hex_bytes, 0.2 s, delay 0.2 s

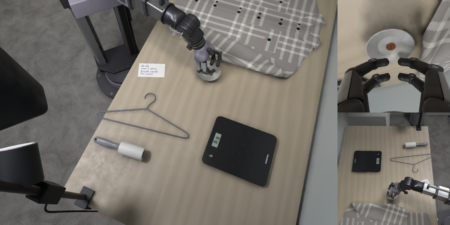R 179 890 589, 49 84 -22, 60 -15 79, 16, tips 18 -16 130, 18 16 130, -18 16 131, -18 -16 131. Camera 1725, -2 92 39, 100 3 0

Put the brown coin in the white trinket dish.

77F822749805813801DEB800800800800800800800800800800800800
